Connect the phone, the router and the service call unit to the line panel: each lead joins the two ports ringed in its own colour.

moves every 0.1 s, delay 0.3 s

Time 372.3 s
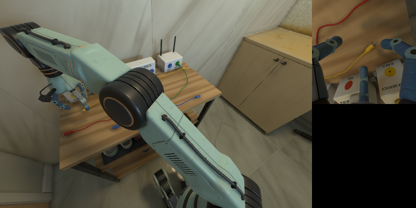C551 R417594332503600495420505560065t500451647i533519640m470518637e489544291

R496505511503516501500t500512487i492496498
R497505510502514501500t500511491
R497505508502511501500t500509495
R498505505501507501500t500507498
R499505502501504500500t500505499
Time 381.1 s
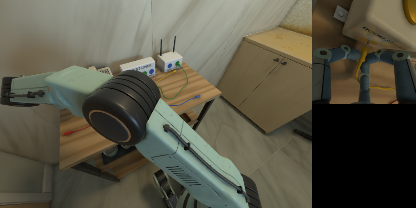C551 R403605346492578562592482535007t500485632i505508630m492506629e489537281

Rt500510495i495492495m507494496
Rt500511494i494491493m509493494
Rt500512493i493490492m510492493
Rt500513492i491489491m512491492
R498499504t500514491i490488489m513491490
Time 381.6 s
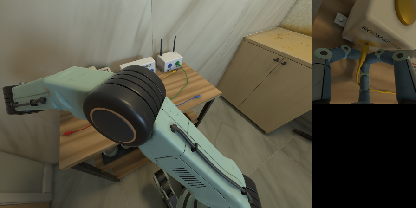C551 R402604346488573567592483536007t500485633i505509630m492506630e490535280

R497499507
R496500508i490488489
R495500509
R496499508
hold
R497499507
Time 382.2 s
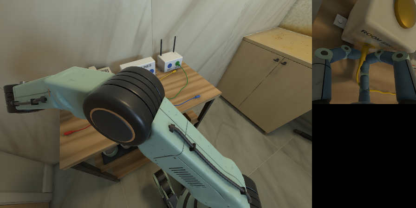C551 R402604347488573567592483536007t500486633i504509630m492506630e489537281

hold
R498499504
R500499501
R501499499
R501499499
R501499499
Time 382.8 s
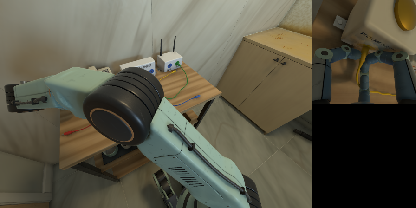C551 R402604347488573567592483536007t500486633i504509630m492506630e490536281

hold
Rt500515490i489488488m514490489
hold
Ri489490488m513491489
Rt500510493i493493492m508494493
Rt500502497i503499498m498499499
Rt500496499i510503501m491503502
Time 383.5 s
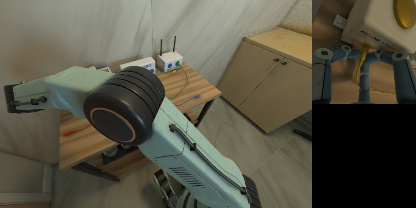C551 R402604347488573567592483536006t500485633i505508631m493506631e490536280

Rt500495499i512503501m490504502
Rt500496499i512503502m490504502
Rt500498500i509501502m495502501
Ri509500503m499500501
Ri509499503
Ri509499503m501500500
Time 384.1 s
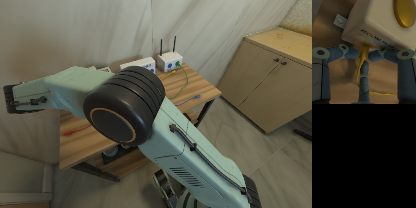C551 R402604347488573567592483536022t500480632i513511631m483510633e490536280

Ri510499503
Ri510499504
Ri510499504
R499499501t500494500i516502504m494503500
R502496497t500486502i530510508m484509506
R507491492499499499500t500481510i545518513m477513513
R517483486499496496500t500469513i556526507m472516512
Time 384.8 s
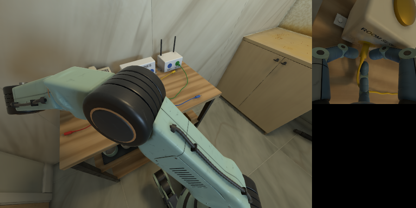C551 R402604346488573567592483535024t500479632i516510632m483510633e490535280

R528478482498493493500t500466510i559530494m468518507
R536478486496490490500t500460505i550526487m470517503
R540482492496488488500t500471501i537520484m476514500
R539487498496487487500i496502504
R537490502495486487500i481494512
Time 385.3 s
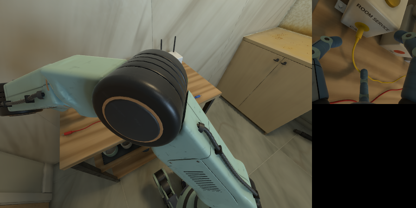C551 R416594338488576564585474547142t500428647i589546636m438536647e502524277

R537493505495486487500i478492513
R536495508495486488500i487494507
R534496509495485489500
R533497510495485489500
R532497511496485489500
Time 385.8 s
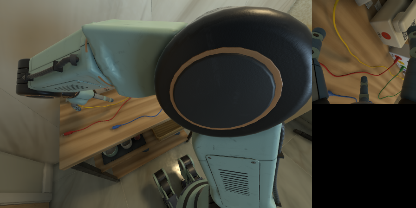C551 R436590340490583554561462569142t500418646i573542646m429541646e519515276

R532498513496485489500i499500500
R532499513495485489500
R532499512495484490500
R531498513495484491500
R531499513495484491500
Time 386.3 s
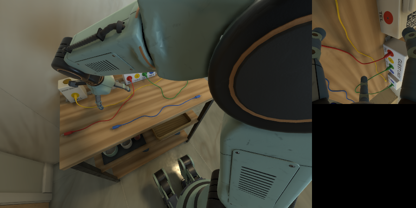C551 R452589345493589545534459585142t500418647i571541647m429541646e529511275

R532500513495484491500
R532500513495483491500
R531499514495483492500
R531499514495483493500
R531500513495483493500
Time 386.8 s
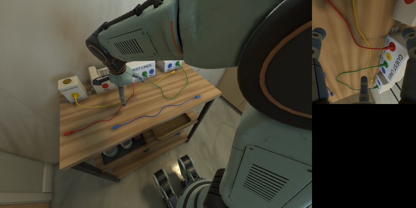C551 R470589352495594535499465594142t500418646i571541647m429541646e536509274

R532500514495483493500
R531500514495483493500
R531500514495483494500
R530500514495483494500
R531500515494482494500
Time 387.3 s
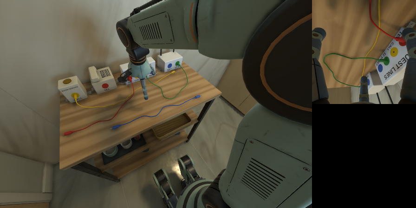C551 R489589360497597523461477589142t500418646i571541647m429541646e538509274

R531500515494482495500
R531501515494483496500
R530501514494483496500
R530501515494482496500
R530501516494482497500
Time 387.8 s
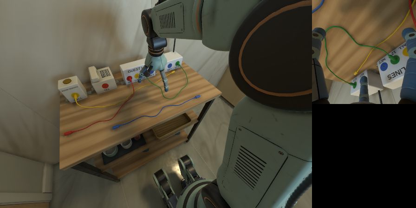C551 R504589367500599513435490575142t500418646i571541647m429541646e537511280

R530501516494482497500
R530502516494482497500
R530503517494482498500
R529503518494482499500
R528503519494483499500
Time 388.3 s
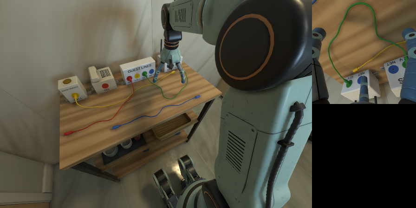C551 R521589375503600502413502549142t500418646i571541647m429541646e538516290

R528505520494483499500
R525506521494483499500
R520507522494485499500
R514508522496488500500
R506508518498493500500
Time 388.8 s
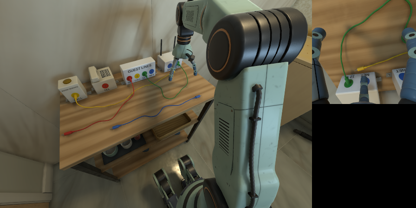C551 R538592387506599490401507514142t500418646i571541647m429541646e540524305

R501507512499497500500
R498504506
hold
hold
hold
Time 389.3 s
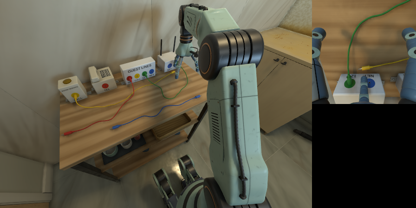C551 R540595393507599487400507505142t500418646i571541647m429541646e541533315

R497503501
R493507502
R490513504
R488517504
R491517502
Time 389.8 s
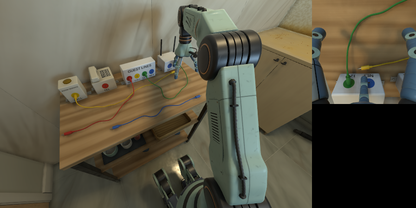C551 R539596394507599487400507505142t500418646i571541647m429541646e541534315

R497515501
R500513500
R500510499
R502505496
R504501490
